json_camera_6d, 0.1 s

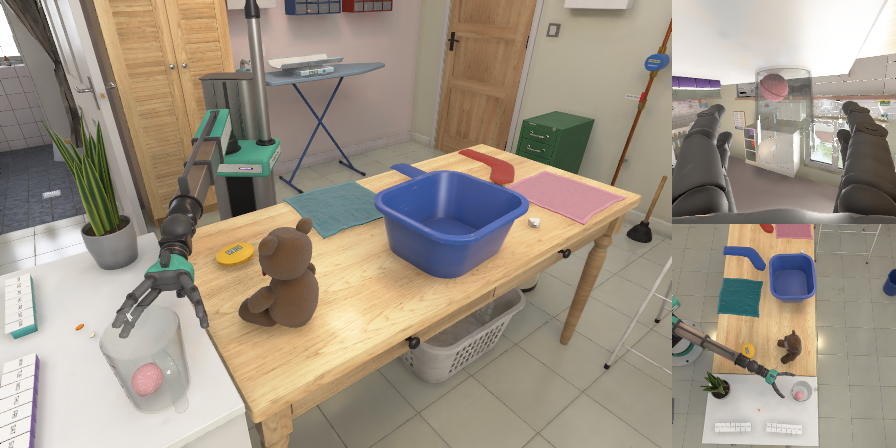R -330 186 756, 15 70 -69, 99 -10 12, 126, tips 19 -74 147, 18 74 147, -18 74 147, -18 -74 147. Camera 614, -1 -86 -50
{"arm": {"position": [-0.330, 0.186, 0.756], "rotation": [-0.019, 0.704, 0.710, 0.988, -0.096, 0.121], "gripper": 0.126, "thumb": [0.019, -0.074, 0.147], "index": [0.018, 0.074, 0.147], "middle": [-0.018, 0.074, 0.147], "ring": [-0.018, -0.074, 0.147]}}

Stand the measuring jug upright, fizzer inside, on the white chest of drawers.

{"arm": {"position": [-0.331, 0.181, 0.767], "rotation": [-0.019, 0.702, 0.712, 0.988, -0.096, 0.121], "gripper": 0.126, "thumb": [0.019, -0.074, 0.147], "index": [0.018, 0.074, 0.147], "middle": [-0.018, 0.073, 0.147], "ring": [-0.018, -0.073, 0.147]}}
